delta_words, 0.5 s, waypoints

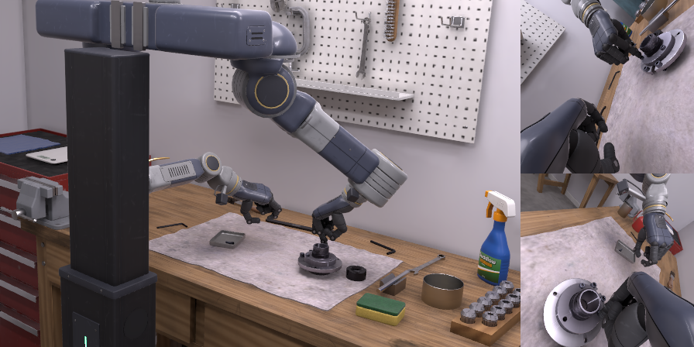R 195 615 1630, 1 100 0, -91 0 40, 0, tips 21 44 80, 18 44 123, 6 44 74, -10 40 66, -22 39 60. L 38 606 1758, 24 91 34, -96 27 -4, 8, tips 17 -30 106, 18 -64 108, 7 -43 74, -10 -40 66, -21 -39 60. Base. Camera 677, 1 26 97, 100 -4 0

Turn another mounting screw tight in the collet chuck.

R left 3 down 9 near 6 cw 57t501500500i499508502m500500500r500500500l500500501 L right 1 near 1 tipaway 0 open 1t500500500i500501500m500500500r500500500l500500500 B500500500
